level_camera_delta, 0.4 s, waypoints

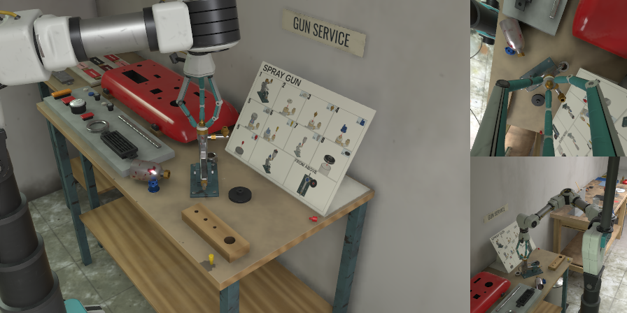R -92 646 1183, 0 100 -1, 87 0 49, 28, tips 0 -20 200, 18 10 199, -18 10 199. Base. Camera 814, 0 54 84, 100 0 0

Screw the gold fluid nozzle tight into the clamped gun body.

R500501500500499500483t500510500i491495500m509495500 B500500500
